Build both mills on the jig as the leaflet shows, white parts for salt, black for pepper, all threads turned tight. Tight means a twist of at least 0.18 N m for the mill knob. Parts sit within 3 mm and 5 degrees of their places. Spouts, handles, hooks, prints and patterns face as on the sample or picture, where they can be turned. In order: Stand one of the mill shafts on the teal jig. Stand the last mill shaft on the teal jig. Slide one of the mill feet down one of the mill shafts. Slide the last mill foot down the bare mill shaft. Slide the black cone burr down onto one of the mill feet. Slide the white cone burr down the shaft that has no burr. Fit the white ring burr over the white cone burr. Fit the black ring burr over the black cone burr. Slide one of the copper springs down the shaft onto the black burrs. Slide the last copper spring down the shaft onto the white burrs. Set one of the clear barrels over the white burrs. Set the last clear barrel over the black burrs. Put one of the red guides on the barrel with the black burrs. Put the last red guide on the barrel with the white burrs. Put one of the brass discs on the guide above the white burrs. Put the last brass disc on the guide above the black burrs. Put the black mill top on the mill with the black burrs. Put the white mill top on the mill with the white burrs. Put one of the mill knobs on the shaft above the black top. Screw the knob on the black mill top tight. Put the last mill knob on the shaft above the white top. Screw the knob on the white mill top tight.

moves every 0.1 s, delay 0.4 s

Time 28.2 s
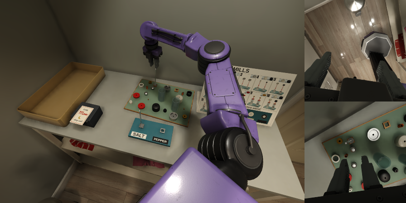C549 R506619425511598516586499449026e548561347 L368559214500600500573500568094e452505215 E457550

hold
hold
hold
hold
R499508500
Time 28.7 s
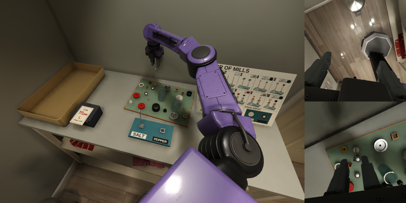C549 R508624431510598518588500452026e543565348 L368559214500600500573500568094e452505215 E457550

R498517500
R498530500
R498539501
R499542500
R500538500
R500530500
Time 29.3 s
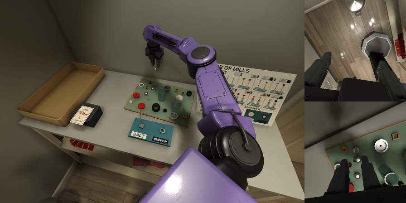C549 R507627431510598518588500452026e542566348 L368559214500600500573500568094e452505215 E457550

R501523500
R500514500500500499500
hold
hold
R500501500500500500474
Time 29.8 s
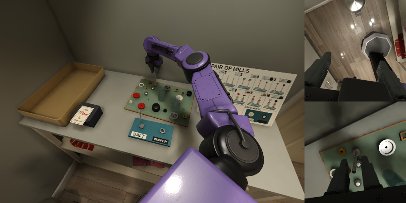C549 R507640431510598518588500452026e541571348 L368559214500600500573500568094e452505215 E457550

hold
hold
hold
hold
hold
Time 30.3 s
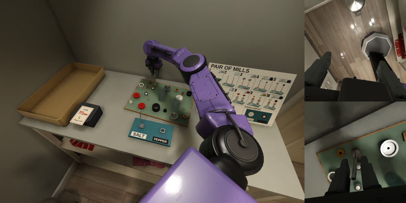C549 R507643431510598518588499452010e539573348 L368559214500600500573500568094e452505215 E457550

R500492500
R500484500
R500473500e507490499
R500467499e508488499
R500467499e507489499
R500473499
R500482500
